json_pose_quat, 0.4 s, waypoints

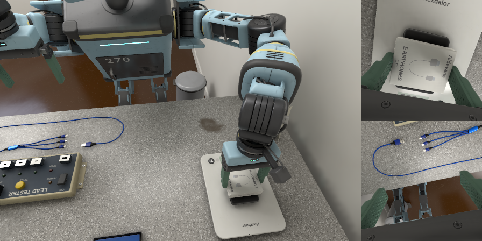R 425 -194 1133, 0 0 -100, 0 -100 0, 110. L 672 290 967, 17 1 -99, 0 -100 -1, 81. Camera 872 112 1462, -63 8 -77, 12 99 0
{"right": {"position": [0.425, -0.194, 1.133], "rotation": [0.000, -1.000, 0.001, 0.000], "gripper": 0.110}, "left": {"position": [0.672, 0.290, 0.967], "rotation": [0.003, -0.996, 0.000, -0.086], "gripper": 0.081}}

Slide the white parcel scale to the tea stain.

{"right": {"position": [0.426, -0.194, 1.133]}, "left": {"position": [0.672, 0.289, 0.966], "rotation": [0.003, -0.996, 0.000, -0.085], "gripper": 0.110}}
